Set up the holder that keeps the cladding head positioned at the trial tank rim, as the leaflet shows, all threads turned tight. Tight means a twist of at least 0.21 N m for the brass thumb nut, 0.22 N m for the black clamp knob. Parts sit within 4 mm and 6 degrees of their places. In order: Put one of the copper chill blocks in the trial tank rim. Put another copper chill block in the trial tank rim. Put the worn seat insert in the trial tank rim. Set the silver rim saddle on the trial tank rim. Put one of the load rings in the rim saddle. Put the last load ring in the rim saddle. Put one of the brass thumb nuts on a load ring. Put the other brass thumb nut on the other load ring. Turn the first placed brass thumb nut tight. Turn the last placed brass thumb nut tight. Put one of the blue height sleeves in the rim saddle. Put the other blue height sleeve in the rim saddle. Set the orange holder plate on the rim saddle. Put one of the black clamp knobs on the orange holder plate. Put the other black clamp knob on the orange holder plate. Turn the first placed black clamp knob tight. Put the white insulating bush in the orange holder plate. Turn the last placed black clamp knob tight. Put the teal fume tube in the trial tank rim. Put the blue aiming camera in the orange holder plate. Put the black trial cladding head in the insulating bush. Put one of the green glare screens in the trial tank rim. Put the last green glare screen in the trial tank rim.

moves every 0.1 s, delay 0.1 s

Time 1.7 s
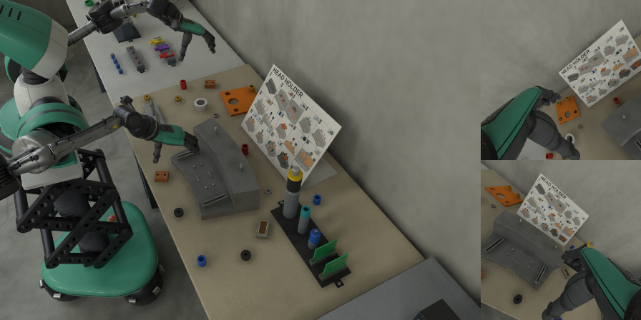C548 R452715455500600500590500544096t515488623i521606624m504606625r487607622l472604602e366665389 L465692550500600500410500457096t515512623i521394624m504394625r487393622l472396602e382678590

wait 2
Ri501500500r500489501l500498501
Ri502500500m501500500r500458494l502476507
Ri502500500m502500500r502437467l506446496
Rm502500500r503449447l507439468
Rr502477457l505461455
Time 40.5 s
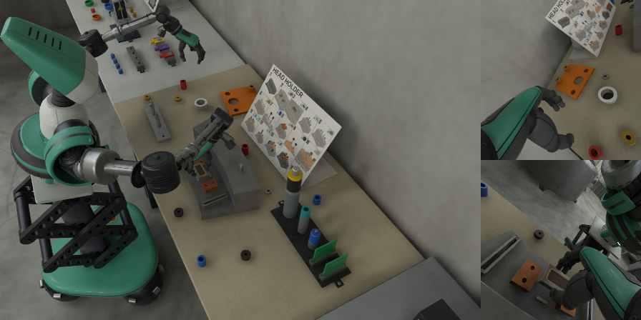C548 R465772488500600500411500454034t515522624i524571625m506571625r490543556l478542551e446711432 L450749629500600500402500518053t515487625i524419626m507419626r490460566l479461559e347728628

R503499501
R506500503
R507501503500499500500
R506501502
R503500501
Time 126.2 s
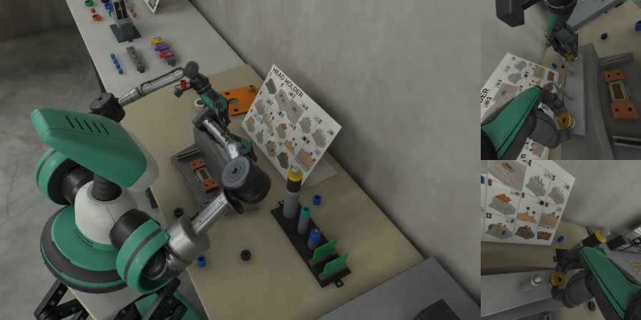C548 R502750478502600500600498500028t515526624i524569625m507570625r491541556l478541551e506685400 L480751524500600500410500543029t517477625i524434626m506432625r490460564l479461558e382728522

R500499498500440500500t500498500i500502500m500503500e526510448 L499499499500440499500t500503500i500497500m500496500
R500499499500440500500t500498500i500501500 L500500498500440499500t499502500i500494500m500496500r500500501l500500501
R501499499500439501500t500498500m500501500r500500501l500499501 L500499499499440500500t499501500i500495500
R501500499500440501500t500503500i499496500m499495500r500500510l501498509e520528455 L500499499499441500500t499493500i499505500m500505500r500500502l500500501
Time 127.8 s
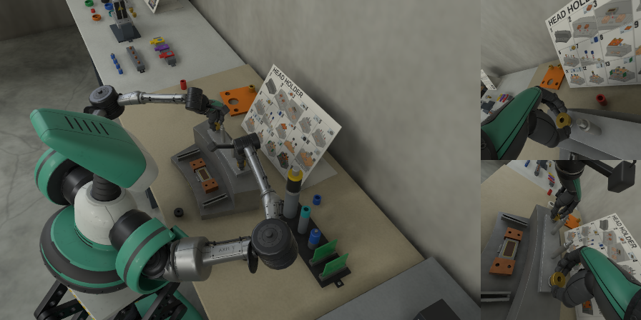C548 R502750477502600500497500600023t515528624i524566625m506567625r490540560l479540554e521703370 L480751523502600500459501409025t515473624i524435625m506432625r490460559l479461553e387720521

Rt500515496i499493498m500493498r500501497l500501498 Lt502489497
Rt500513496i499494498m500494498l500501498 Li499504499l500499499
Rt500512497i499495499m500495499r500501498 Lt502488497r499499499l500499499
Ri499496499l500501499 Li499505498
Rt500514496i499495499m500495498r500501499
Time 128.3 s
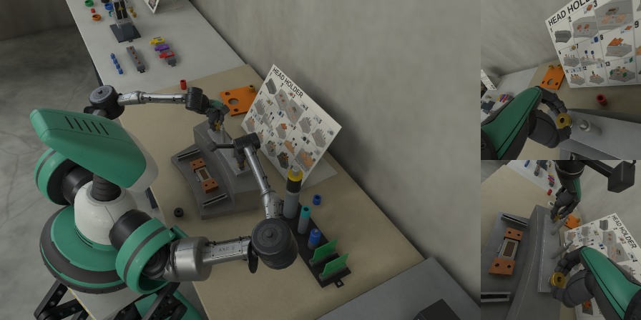C548 R502750477502600500497500600024t515527624i524566625m506567625r490542556l478541551e521703370 L480751523502600500459501409025t516474624i524435625m506433625r490459557l478459551e387720521

R500500500500507500500t500510498i499497499m501497499r500502499l500501499e497493500 L500499501500507500500t501487497r500498499l500499499e494497501
R499500500500525500500 L500499501500525500500t502486497
R499500500500542500500 L499499501500542500500t502483496i499506499m500506498
R498500500500553500500t500511497i499495499m500495498 L499499501500553500500t501481494i499507498m500507497
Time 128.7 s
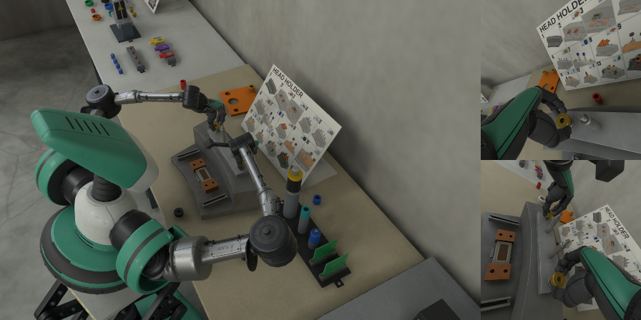C548 R502750477501600500527499596025t514527624i524567625m507568625r490543555l478542551e519698371 L480751523501600500434500425024t517474624i523435625m506433624r490457556l478458551e381721522

R499500500500558500500t501512497i499494499m499493498e483469535 L499500501501559500500i499508498m500507498e473510502
R499501500500560500500t502514496i499493498m499492497 L500499502501561499500t499483495m500506498
R499500500500560499500i499492498e475474551 L500499502500560499500t498483495
R499501500499560499500 L501500502500559499500
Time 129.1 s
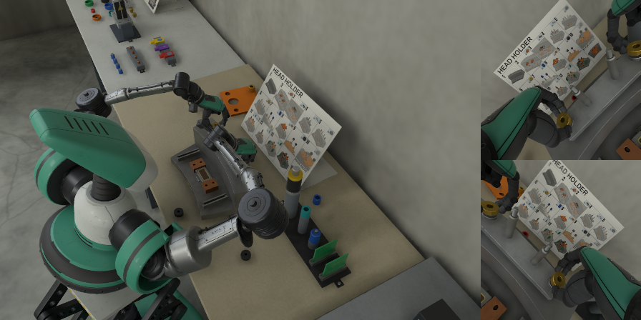C548 R502750477501600501588498547024t514528624i524567625m506568625r490543555l478542550e512687387 L480751524500600500400500496024t518473624i524435625m506434625r490457556l478458551e375725523

R500501500499560500500t502514496m500492497e472489553 L501499502500560499500
R499500500500552500500t501508498i499496499m500495499 L501499502500552499500t498491498i499504499m500503499
R499500499500533500500t500501500i500499500m500499500 L501499501500533499500t500499500i500501500m500501500
R499500499499503500500t499499500i500501500m500501500 L501499501500504499500t499501500i500499500m500499500
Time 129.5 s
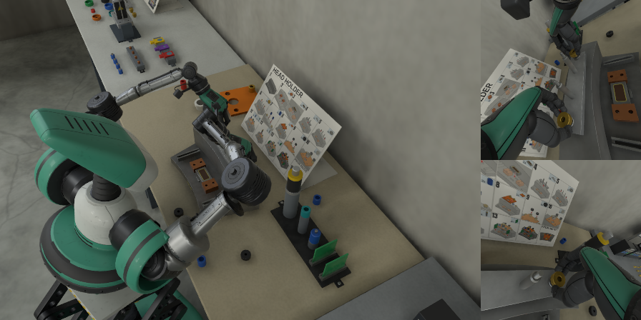C548 R502750477502600501598498480025t515528624i524568626m506569625r490543555l478542550e504685403 L480751524501600500420501559025t519474624i524434625m506434625r490457556l478458551e385728521

R500500499499470500500t499498500i500501500m500502500 L500499500500471500500t499501500i500499500m500498500
R500500499499447500500t499498500i500502500m500502500e522502458 L500500500500448500500t499501500i500498500m500497500e465493504
R499499498500440500500t500497500i500503500m500503500 L500499498500441500500t500502500i499499500m500496500
R499499498500440500500t500497500i500503500 L500499498499441499500t500503499i499498499
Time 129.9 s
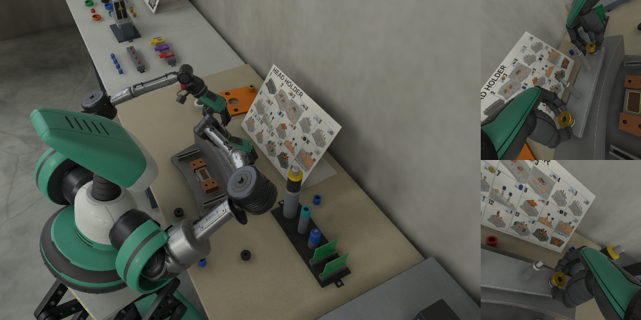C548 R501750477502600500593498536030t514525624i525570626m506571625r490543555l478542550e510686390 L480751524500600500400500507030t518476625i524431626m506431625r490457556l478458551e375726522

R500500499500441500500t500497500m500501500r500498502l500499502e523522450 L501500498499442499500
R502500500500441500500t501503500i499496500m500496500r500497511l501497509 L501500499500442499500t497497500i500503500m501502501r500503510l501503509
R501499500500443500500t501505500i499494500m500495500 L501499499500444500500i500503501m501503501e523486498
R502498500501446501500i499494500m500495500 L501499499500446500500m500504501
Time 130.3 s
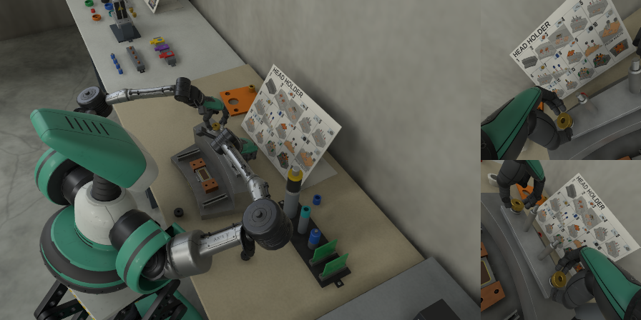C548 R501751477502600499539500592028t515526624i524569626m506570626r490540564l479539558e518696374 L480751524502600499425501434030t515477624i523432625m507431625r490460563l479461557e378721522

R501498500501457501500t500501500i500498499m500498499 L500499499500457500500t500498500m500501500
R502499500502474501500t500510497i499495498m500495497r500500498l500500499 L500500500500474501500t501489497i500504498m500504498r500500499l500500499
R500499500501499500500t501520494i499490497m500491496r500500497l501500497e500500498 L500500501500499501500t502481495i499508497m500508496r500500497l500500497
R499499500500525500500t501515496i499492498m500494498e494484503 L499500500500525501500t502478494i499509497m499509496l501500497
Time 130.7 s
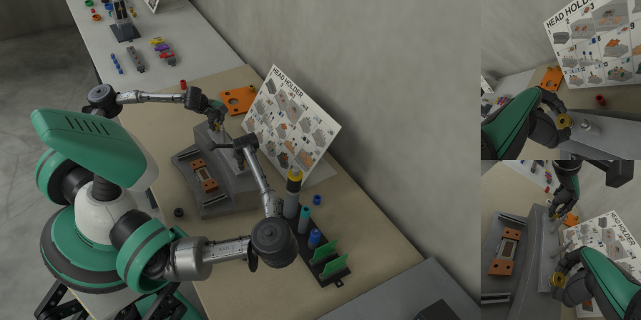C548 R502750477501600500503500600024t515528624i524567625m506568624r490540564l479539558e520701370 L481751524502600500454501411025t514475624i523436624m506433625r490460564l479461558e385719521

R498499500500544500500t501515495i499492498m500493498r500500497l501501497 L499499500501544501500t503476493i499508498m499509497r500500497l501499497
R498499501501554500500t502516496i498491498r500500497 L499500501501555501500t502476492m500510496r500500497e469509503
R499499501501559500500t503518494i498490497m500490497l500500498 L499500501501560500500t501478493m500509497l500500498
R499499501500560499500t503520494i498489497r500500497l500500498 L499499502500561499500t501479493m500508497r500500497l500500498
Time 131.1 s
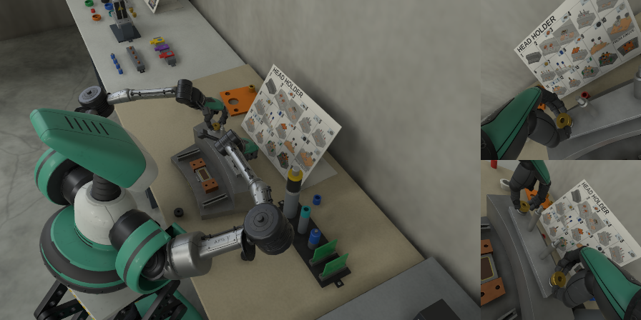C548 R502750477501600500565499576024t514529624i524567625m506568625r490540561l479540555e516691378 L480751523500600500408500460024t516473624i523435625m506434624r490460561l479460555e375722522

R499500501500560499500t503518494l500500498e475478552 L500500502500560499500t500481494i499508498m500507497l500500498
R499500500500560499500t503517495i499490497m500491497r500501497l500501498 L501500502500560500500t499483495i499508498r500499497l500499498
R500499500500560500500t503516495i499491497r500500498e472490551 L501500502500561500500t498484495i499507498m500506498
R499499500500548500500t501508498i499495499m500496499r500500499 L501499502500549499500t499492498i499503499m500503499r500500499
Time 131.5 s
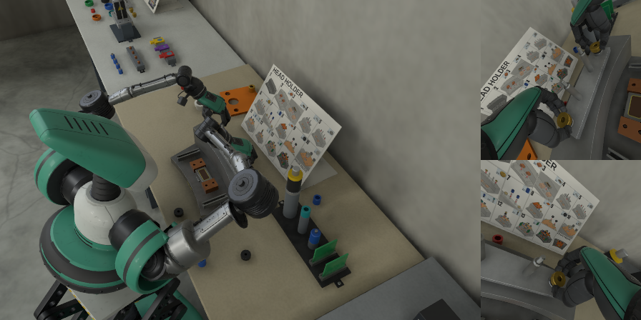C548 R502750477502600501600498503023t515529624i524567625m506568625r491541558l479540553e506685398 L480751524499600501408499540024t518473624i524435625m506434624r490459558l478460552e380727522

R499499500499529499500t499500500i499500500m499500500r500499501l500499501 L501499501499529498500t499500500i499500500m499500500r500501501l500501501
R499499499499497500500t499499500i499501500m500501500 L501499501500498499500t499501500i500499500m500499500
R500500499499466500500t499498500i500501500m500501500r500500501e513499474 L501500500500467500500t499502500i500499500m500498500r500500501e475495503
R500499498500446500500t500498500i500502500m500502500 L500500499500447500500t499501500i500499500m500497500
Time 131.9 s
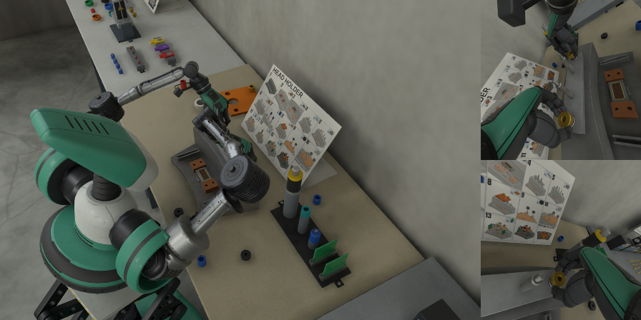C548 R502750477502600500600498499028t514527624i524569625m506570625r491540559l479539553e506684400 L480751524500600500410500544028t518476624i524432625m506433624r490460559l478460553e381727522

R499499498500441500500t500497500i500503500m500503500 L499498498499442499500t500503500i500498500m500496500
R500499499500441500500e525517449 L500499498499442499500
R501500500500441500500m500501500 L501500499499442500500t500502500i500498500r500500501l500500501
R501500499500442500500t501503501i500496500m501496500r499500507l500500506 L501500499500442500500t498496500i500503500m500502501r500500507l501500506
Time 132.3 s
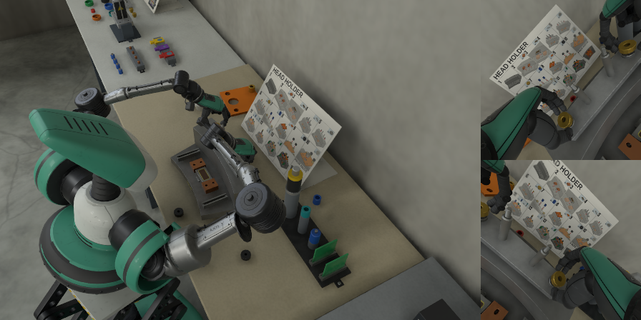C548 R501750477502600500570499572033t514524624i524572625m506573625r491540559l479539553e515690380 L480751524501600500406500466034t517478624i524430625m506429624r490460559l478460554e374723522

R501500499500444500500i500495500m501495500e515527465 L501499499500444500500i500505500m500503501e523487498
R502499499500447501500t501504500i500495500m500495500 L501499499500447500500t498495500m500504501
R501498500501459501500i500498499m500498499 L501499499500459500500t500499500i499500500m501500500
R501499501501475501500t501511497i499495499m500495498r500500498l501500499 L500499500500475501500t501490498i499503499m500503498r500500499
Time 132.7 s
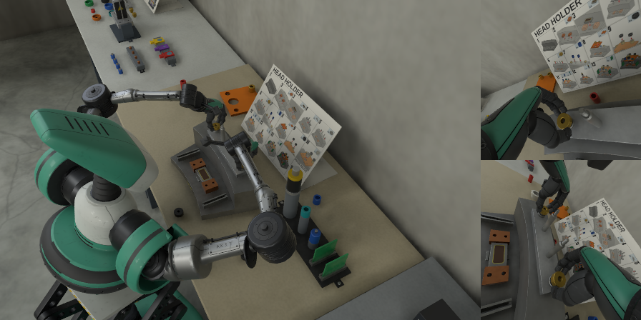C548 R502750477502600499507501600027t515527625i524568626m506569626r490540566l478539559e520700370 L481751524502600500450501413028t515476625i524434625m506432626r490460566l479461559e384719521

R500499500501489500500t501518495i499492498m500492497r500500497l501500497 L499500500500489501500t502481495i499508498m500507497r500500497l500500497
Rt500517495 Lt503474492i499511497m499511496
Rt499514496i499494498m500494498r500500497l501500497 Lr500500497
R500499501t499512496r500500497 Li498511497m500510497r500500497l501500498
